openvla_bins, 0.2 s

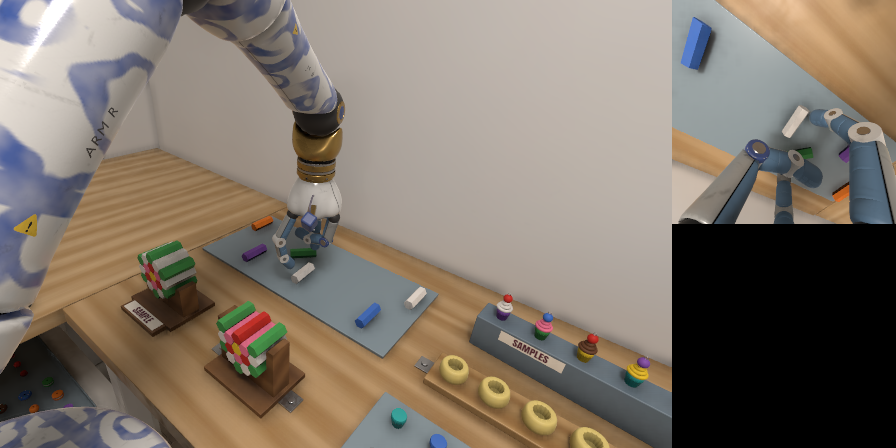R -41 55 677, -6 88 48, -84 -30 45, 58, tips 0 29 103, 36 21 147, -36 20 146. Base. Camera 1252, 7 -87 -48

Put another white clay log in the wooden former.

128 129 128 128 128 128 105 128 128 128 128 128 128 128 128 128 128 128 128
